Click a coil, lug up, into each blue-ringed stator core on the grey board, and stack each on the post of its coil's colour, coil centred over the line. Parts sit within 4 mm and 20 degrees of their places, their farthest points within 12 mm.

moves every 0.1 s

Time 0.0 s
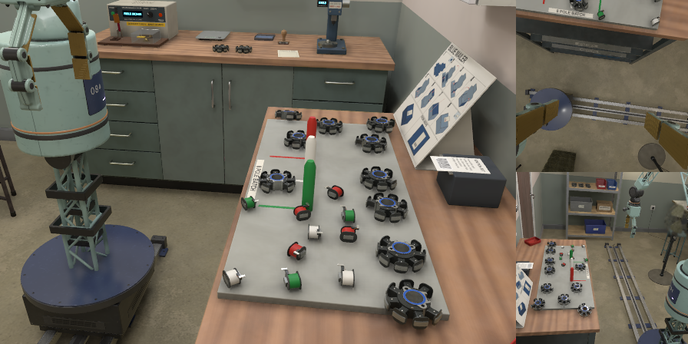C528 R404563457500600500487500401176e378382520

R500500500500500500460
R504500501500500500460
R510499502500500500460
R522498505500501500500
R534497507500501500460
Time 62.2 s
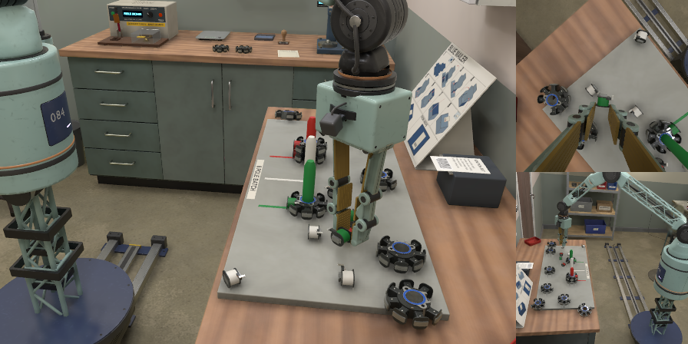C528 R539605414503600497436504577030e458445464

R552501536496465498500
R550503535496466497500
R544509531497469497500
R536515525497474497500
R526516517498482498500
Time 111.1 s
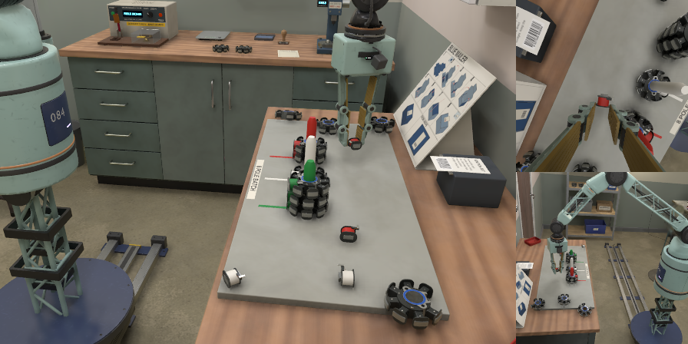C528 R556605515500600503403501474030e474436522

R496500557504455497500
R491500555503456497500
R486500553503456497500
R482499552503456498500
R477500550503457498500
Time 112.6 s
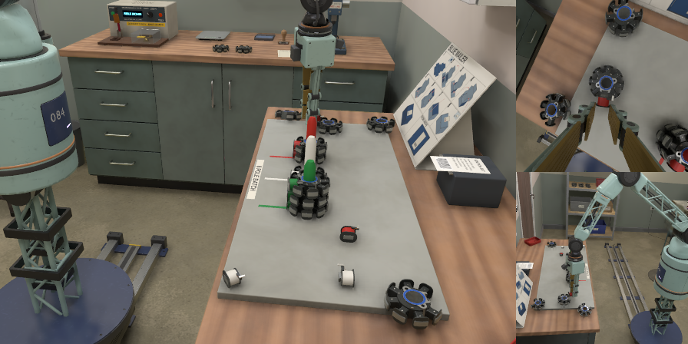C528 R535612566502599511520510403030e471428553

hold
R501502501502499500500
R503507502506499501500
R504508502508499502500
R505506501507499501500
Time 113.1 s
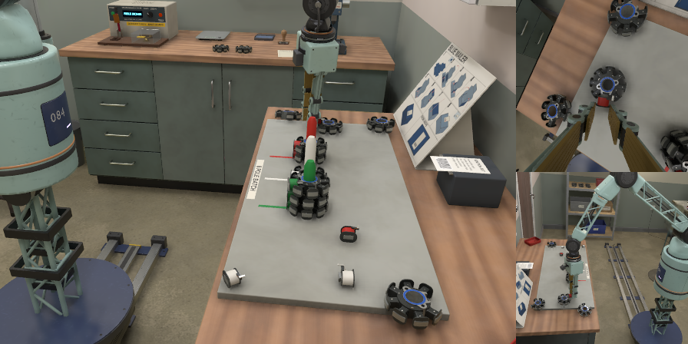C528 R537614567500598518522517404030e473431550

R504504501505500500500
R502504499
R501503498
R501501498
R501501498498500500500
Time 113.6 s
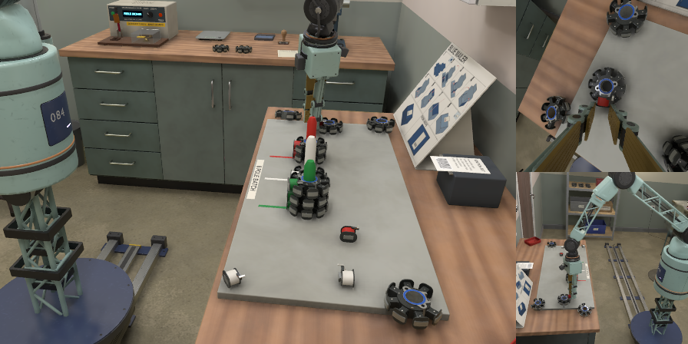C528 R538616566500598521522520404030e475433547

R501501498495500499500
R501501500492500498500
R500501501490500498500
R500502501489500498500
R500503501490500499500
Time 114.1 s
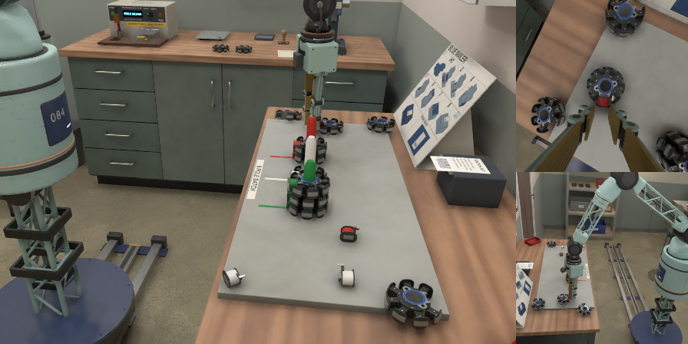C528 R538617566502600507522506403030e474432554

R501504501492500500500
R501506501495500502500
R500506501497500502500
R500503500499500502510
R500500501500500501509
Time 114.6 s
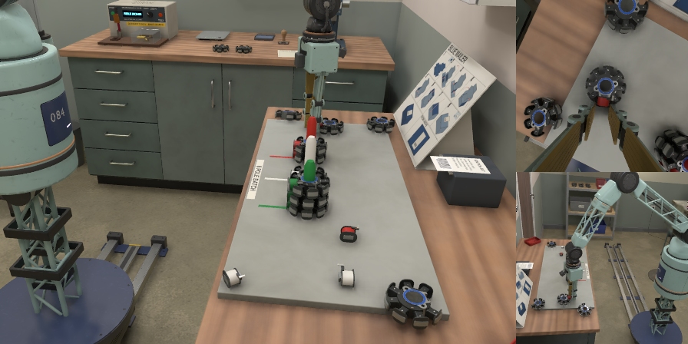C528 R538619567499600500522500402033e475435559

hold
hold
hold
R500496500
R500491500500501499500
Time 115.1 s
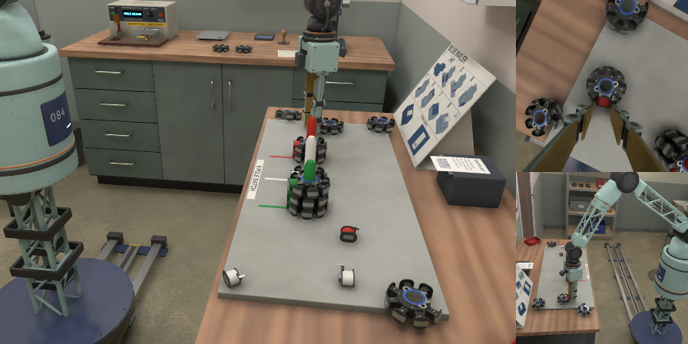C528 R538618567499600500522500402040e475435559

R499486500
R500484500500500500460
R504488500500500500500
R508495501
R511501502
